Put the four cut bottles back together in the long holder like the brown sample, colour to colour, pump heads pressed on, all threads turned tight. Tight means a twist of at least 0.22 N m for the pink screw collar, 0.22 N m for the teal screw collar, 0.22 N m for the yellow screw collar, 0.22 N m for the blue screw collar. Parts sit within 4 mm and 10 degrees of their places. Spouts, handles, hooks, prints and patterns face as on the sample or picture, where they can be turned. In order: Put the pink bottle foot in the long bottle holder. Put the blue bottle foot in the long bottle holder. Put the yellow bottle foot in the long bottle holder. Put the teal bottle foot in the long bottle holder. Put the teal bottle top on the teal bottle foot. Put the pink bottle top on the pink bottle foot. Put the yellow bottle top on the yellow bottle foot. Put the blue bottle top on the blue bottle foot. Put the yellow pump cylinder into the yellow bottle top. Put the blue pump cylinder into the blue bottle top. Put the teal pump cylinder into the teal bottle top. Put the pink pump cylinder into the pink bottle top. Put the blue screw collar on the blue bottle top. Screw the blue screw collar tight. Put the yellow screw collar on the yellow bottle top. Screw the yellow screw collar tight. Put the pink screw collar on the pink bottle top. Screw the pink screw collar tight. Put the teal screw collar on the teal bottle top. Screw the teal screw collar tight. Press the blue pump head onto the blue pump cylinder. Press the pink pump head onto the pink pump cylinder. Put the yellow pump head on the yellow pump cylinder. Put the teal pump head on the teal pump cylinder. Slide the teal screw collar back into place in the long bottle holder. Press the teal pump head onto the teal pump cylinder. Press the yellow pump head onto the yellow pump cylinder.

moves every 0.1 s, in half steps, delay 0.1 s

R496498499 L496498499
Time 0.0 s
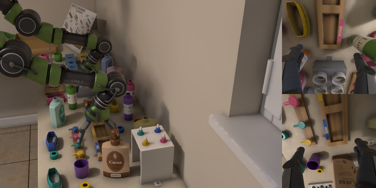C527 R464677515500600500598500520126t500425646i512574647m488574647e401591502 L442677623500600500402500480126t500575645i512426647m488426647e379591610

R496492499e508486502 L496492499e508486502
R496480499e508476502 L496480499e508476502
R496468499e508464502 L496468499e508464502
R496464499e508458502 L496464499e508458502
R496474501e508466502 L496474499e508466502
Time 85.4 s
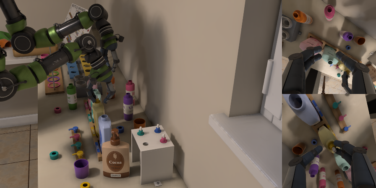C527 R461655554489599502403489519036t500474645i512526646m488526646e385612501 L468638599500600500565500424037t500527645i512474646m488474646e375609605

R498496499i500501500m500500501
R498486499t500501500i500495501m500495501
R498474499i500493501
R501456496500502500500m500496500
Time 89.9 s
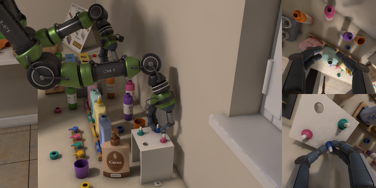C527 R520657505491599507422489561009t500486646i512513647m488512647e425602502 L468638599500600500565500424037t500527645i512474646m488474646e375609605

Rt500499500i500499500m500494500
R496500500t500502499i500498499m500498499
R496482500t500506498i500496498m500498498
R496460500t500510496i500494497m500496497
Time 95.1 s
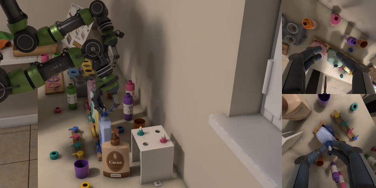C527 R470650525489599504409488539011t500485645i512515647m488511646e382613498 L467637610500600500564500424037t500527645i512474646m488474646e376609608

R561442446500496500500 L496508509
R583462427500496500500t500495500
R596476417500496500500t500497500
R602488413501496498500
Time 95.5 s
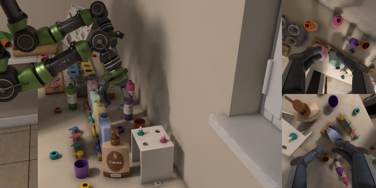C527 R481641516488599504408487538030t500476645i512523647m488523647e390612500 L467638612500600500564500423037t500527645i512474646m488474646e376609608

R601496414501496498500
R595508425501496498500
R583520440499496497500
R557534468
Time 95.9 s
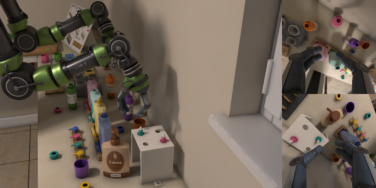C527 R498641502488599505407487535032t500475645i512524647m488523647e404610499 L467638612500600500564500423037t500527645i512474646m488474646e375609608

R530540494
R507532509
hold
hold
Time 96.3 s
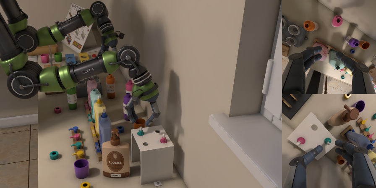C527 R504647500489599504407488534032t500475645i512524647m488523647e409608499 L467638612500600500564500423037t500527645i512474646m488474646e375609608

R497498501
hold
R500500500t500503500i500497500m500498500
R500512500i500498499m500497499
R500526500i500498500m500498500
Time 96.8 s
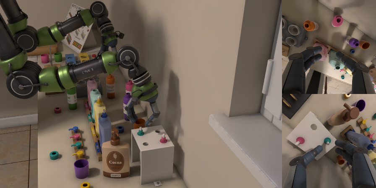C527 R504647501489599504407488534031t500475645i512523647m488523647e409608499 L467638612500600500564500423037t500527645i512474646m488474646e375609608

R498540499t500502500i500498500m500497500
R498546499t500499500i500501500m500501500
R498542499t500500501i500499500m500501500
R497532501m500501500
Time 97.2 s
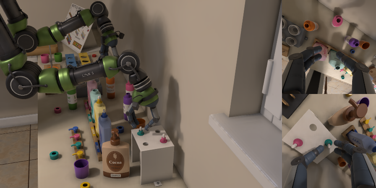C527 R504654501489599504407488534027t500478645i512521646m488521647e408609499 L467638612500600500564500423037t500527645i512474646m488474646e375609608

R497520501
R497508501
Rt500499500
hold
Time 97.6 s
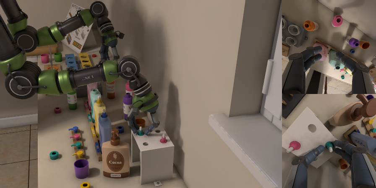C527 R504657501490599504407489535025t500479646i512521646m488521647e408609499 L467638612500600500564500423037t500527645i512474646m488474646e375609608

R496504500501500503500i500501500
hold
Rt500498500
Rt500503500i500496500m500496500
Rt500504500m500495500
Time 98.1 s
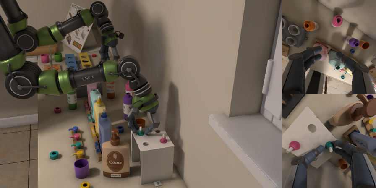C527 R504657501489599504407488535025t500479645i512521646m488521647e408609499 L467638612500600500564500423037t500527645i512474646m488474646e376609608

Ri500496500m500495500
Rt500504500i500496500m500495500
Rt500504500i500496500m500495500
Rt500503501i500496500m500495500
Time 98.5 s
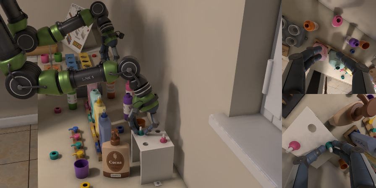C527 R504657501489599504407488534014t500484645i512515646m488515647e408609499 L467638612500600500564500423037t500527645i512474646m488474646e375609608

Rt500503501i500496500m500495500
Rt500504501i500496500m500495500
Rt500505500i500495500m500495500
Rt500500499i500498500m500497500
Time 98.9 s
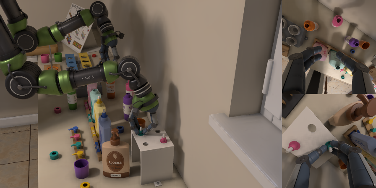C527 R504657501489599504407488534007t500488646i512512647m488510647e408609499 L467638612500600500564500423037t500527645i512474646m488474646e375609608

Rt500503499i500498499m500498499
Rt500506497i500495497m500496497
Rt500509496i500494497m500494497
Rt500508497
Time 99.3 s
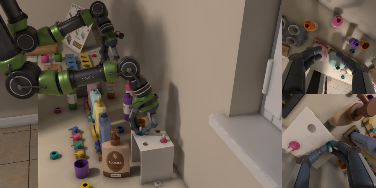C527 R504658501489599504407488534004t500489645i512511646m488509646e408609499 L467638612500600500564500423037t500527645i512474646m488474646e375609608

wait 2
Ri500494498
hold
R497496501
R497478501
R497450501
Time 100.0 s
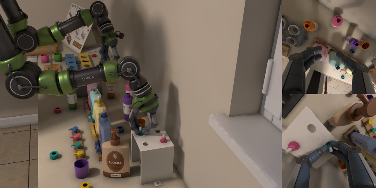C527 R504657501488599504407488534003t500489645i512511646m488508646e408609499 L467638612500600500564500423037t500527645i512474646m488474646e375609608

R498414499
R498388499
R498370499
R496366505
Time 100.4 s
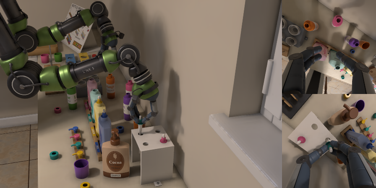C527 R504640501489599504407488535003t500489645i512511646m488508646e411608499 L467638612500600500564500423037t500527645i512474646m488474646e375609608

R483380523500498500500
R469400548500496500500
R447428576500492500500
R435448597499492502500
